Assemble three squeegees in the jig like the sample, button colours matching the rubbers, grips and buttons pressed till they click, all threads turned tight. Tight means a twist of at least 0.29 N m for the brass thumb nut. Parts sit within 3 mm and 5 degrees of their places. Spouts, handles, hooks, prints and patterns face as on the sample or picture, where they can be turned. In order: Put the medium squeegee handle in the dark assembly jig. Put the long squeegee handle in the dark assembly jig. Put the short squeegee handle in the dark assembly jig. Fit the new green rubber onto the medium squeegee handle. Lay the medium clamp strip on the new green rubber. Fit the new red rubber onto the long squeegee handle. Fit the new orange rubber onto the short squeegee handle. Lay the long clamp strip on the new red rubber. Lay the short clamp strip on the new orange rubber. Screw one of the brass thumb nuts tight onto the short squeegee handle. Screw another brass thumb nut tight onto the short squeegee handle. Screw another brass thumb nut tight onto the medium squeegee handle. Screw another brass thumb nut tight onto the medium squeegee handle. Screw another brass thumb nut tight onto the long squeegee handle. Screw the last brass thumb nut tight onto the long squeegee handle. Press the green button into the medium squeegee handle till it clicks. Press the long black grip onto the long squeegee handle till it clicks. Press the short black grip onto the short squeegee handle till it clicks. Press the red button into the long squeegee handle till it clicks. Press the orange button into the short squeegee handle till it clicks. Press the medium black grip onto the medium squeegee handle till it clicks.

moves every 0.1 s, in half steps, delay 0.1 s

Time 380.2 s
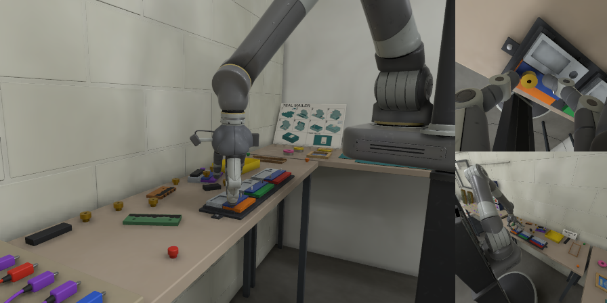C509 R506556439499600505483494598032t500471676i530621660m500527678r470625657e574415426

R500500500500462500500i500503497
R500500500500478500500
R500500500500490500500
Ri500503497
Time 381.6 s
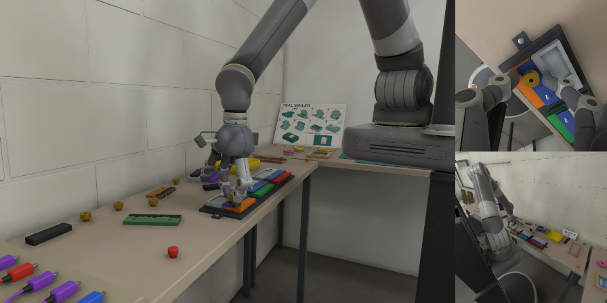C509 R506556439498600505456494590032t500471676i530622659m500526678r470625657e573413431

Rt500508497i500501499m500488496r500499501
Rt500503500i500503497m500497500r500500499
Rt500507498i500502498m500490497r500499500
Rt500518493i500499500m500475489r500497502
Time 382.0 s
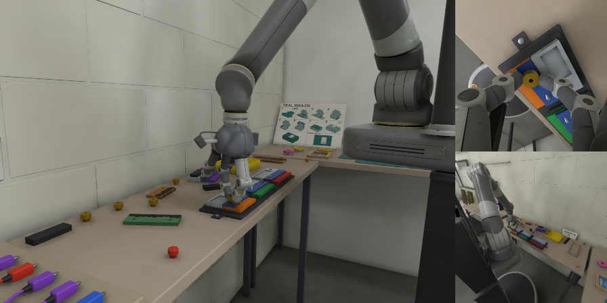C509 R506556439498600505456494590020t500476676i530621660m500520678r470624658e573413431

Rt500528488i500496503m500461479r500496504
Rt500528486i500494505m500459477r500495504
Rt500528487i500495504r500494504
Ri500496503r500494504
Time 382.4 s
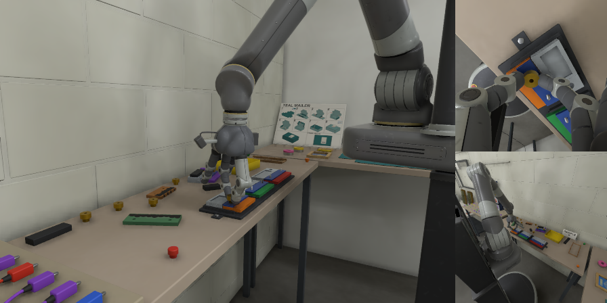C509 R506556439498600505456494590016t500479675i530613667m500519677r470615665e573413431

Rt500527487i500496502r500493505
Ri500497502r500492505
hold
Ri500495503r500497502
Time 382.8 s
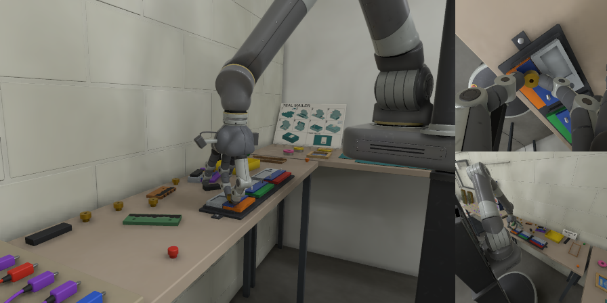C509 R506556439498600505456494590016t500479675i530608670m500519677r470608670e573413431

R500500500500506500500i500496502r500497501
R500500500500516500500
R500500500500530500500i500497502r500498501
R500500500498542501500i500495502r500496502
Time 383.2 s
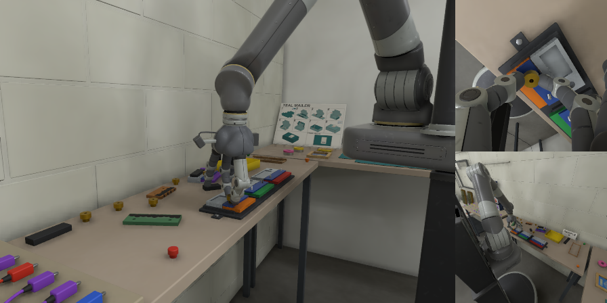C509 R506556439498600505465494593016t500479675i530605672m500519677r470601673e573413430

R500500500498556501500
R500500500500564500500
R500498500500556500500i500496502m500459477r500497501
R501498502500540500500i500495502
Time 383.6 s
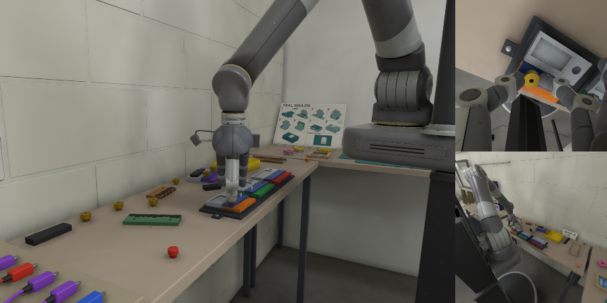C509 R506556439500600505501495600016t500480675i530599674m500519677r470598675e574415425

R501500502499526498500
R500500500500516500500r500498501
R501500502500508500500
Re503504494
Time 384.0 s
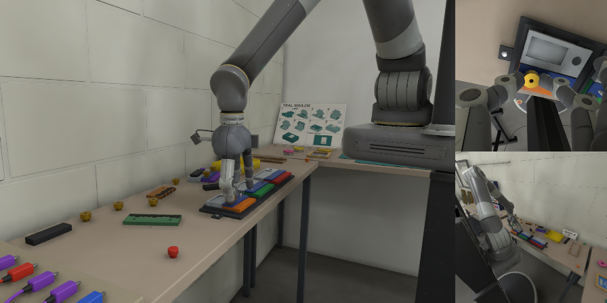C509 R506556439501600505523495597016t500480675i530594676m500519677r470595676e574417422

hold
hold
R501498502500510500500
R500498500500520500500
